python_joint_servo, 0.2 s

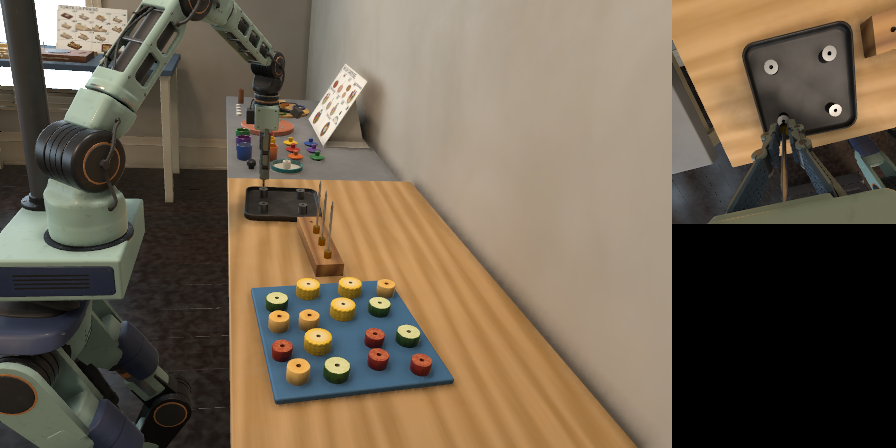R joints -50 38 4 85 -3 58 55, 371 445 85, 0 0 -100, 0 -100 0, 15. Torso joints 344. Base. Camera 278 -940 578, 20 89 -42, 98 -17 9
arm.servo_j([-0.867, 0.657, 0.074, 1.479, -0.054, 1.007, 0.956])
arm.gripper.move(0.015)
torso.move(0.344)
base.move(0.000, 0.000, 0.000)

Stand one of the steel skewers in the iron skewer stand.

arm.servo_j([-0.867, 0.671, 0.073, 1.481, -0.055, 0.992, 0.956])
arm.gripper.move(0.009)
